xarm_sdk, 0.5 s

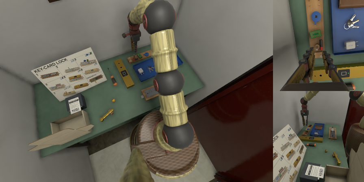R 746 68 143, 0 0 -100, -98 -22 0, 22. Base. Camera 33 172 934, 38 -6 -92, -17 -99 0
arm.set_servo_cartesian([746.2, 68.2, 142.6, 180.0, 0.1, -77.2])
arm.set_gripper_position(143)
base.move(0.0, 0.0, 0.0)

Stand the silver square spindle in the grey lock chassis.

arm.set_servo_cartesian([748.1, 71.3, 129.0, 179.9, 0.1, -75.6])
base.move(0.1, 0.0, 0.0)
